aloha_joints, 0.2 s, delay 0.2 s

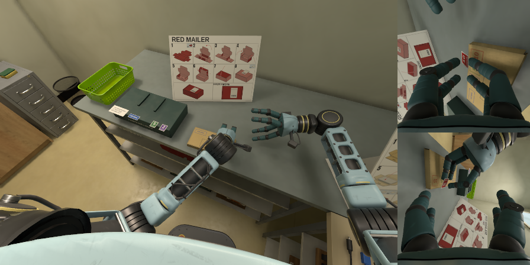R joints 30 30 -21 71 109 -84 -90, 520 -130 928, -1 96 -27, -8 27 96, 112, tips 18 -66 131, 19 66 131, -19 66 131, -19 -66 131. L joints 7 -7 -41 102 -23 -72 29, 504 -35 860, 70 -12 -70, -69 13 -71, 12, tips 19 14 131, 19 -14 131, -19 -14 131, -19 14 131. Torso joints 705. Base. Head 10 54. Camera 125 11 1395, 57 11 -81, 18 -98 0
[0.125, -0.121, -0.708, 1.781, -0.406, -1.259, 0.514, 0.11, 0.019, 0.014, 0.131, 0.019, -0.014, 0.131, -0.019, -0.014, 0.131, -0.019, 0.014, 0.131, 0.529, 0.524, -0.369, 1.236, 1.909, -1.466, -1.568, 1.00, 0.018, -0.066, 0.131, 0.019, 0.066, 0.131, -0.019, 0.066, 0.131, -0.019, -0.066, 0.131, 0.705, 0.000, 0.000, 0.000, 0.181, 0.949]

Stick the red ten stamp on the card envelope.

[0.129, -0.117, -0.710, 1.775, -0.394, -1.258, 0.524, 0.11, 0.019, 0.014, 0.131, 0.019, -0.014, 0.131, -0.019, -0.014, 0.132, -0.019, 0.014, 0.131, 0.528, 0.524, -0.368, 1.235, 1.909, -1.467, -1.569, 1.00, 0.018, -0.066, 0.131, 0.019, 0.066, 0.131, -0.019, 0.066, 0.131, -0.019, -0.066, 0.131, 0.705, 0.000, 0.000, 0.000, 0.181, 0.949]
